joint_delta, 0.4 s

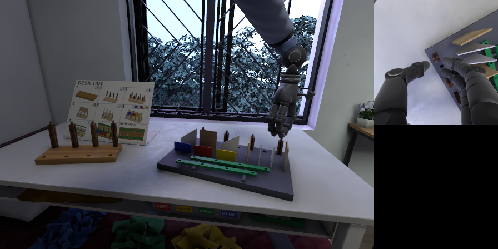R joints 94 35 -135 30 -72 38 -57, 929 -714 116, -6 0 -100, -83 55 5, 27, tips 0 -26 177, 15 24 178, -15 24 178. Torso joints 728. Base. Camera 147 -626 367, 89 34 -31, 36 -93 1

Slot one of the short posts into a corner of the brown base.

R475496506488517501510501t500500500i500500500m500500500 B500500500
